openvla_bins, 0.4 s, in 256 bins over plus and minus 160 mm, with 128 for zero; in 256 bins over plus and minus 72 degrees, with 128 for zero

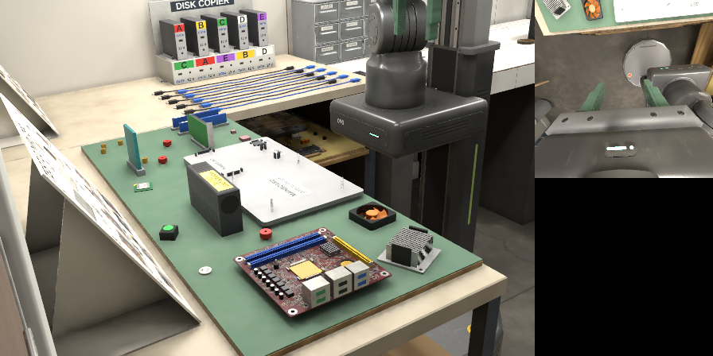R 268 -268 1001, 6 91 41, -50 -32 80, 70. Base. Camera 483, -6 -91 -41

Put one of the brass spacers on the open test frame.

58 148 152 128 128 128 64 128 128 128
